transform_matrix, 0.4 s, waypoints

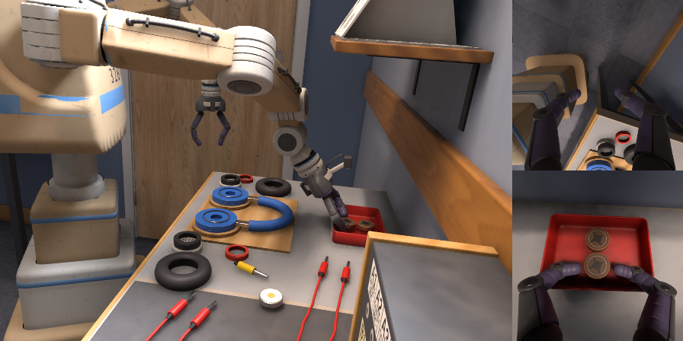R 590 -275 10, 56 -27 -79, -43 -90 0, 44, tips 0 -31 130, 0 30 131. L 372 233 60, 0 0 -100, 100 0 0, 51, tips 0 34 146, 0 -34 147. Base. Camera 133 -993 419, 29 89 -34, 96 -29 6
right matrix: 0.710 -0.434 0.555 0.590 -0.342 -0.901 -0.268 -0.275 0.616 0.000 -0.788 0.010; gripper: 0.044; thumb: 0.000 -0.031 0.130; index: 0.000 0.030 0.131
left matrix: 0.000 1.000 -0.001 0.372 1.000 0.000 -0.002 0.233 -0.002 -0.001 -1.000 0.060; gripper: 0.051; thumb: 0.000 0.034 0.146; index: 0.000 -0.034 0.147
base: 0.000 0.000 0.000

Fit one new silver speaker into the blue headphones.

right matrix: 0.723 -0.434 0.537 0.580 -0.349 -0.901 -0.257 -0.283 0.596 -0.002 -0.803 0.048; gripper: 0.047; thumb: 0.000 -0.032 0.130; index: 0.000 0.032 0.131
left matrix: 0.000 1.000 -0.001 0.372 1.000 0.000 -0.002 0.233 -0.002 -0.001 -1.000 0.059; gripper: 0.052
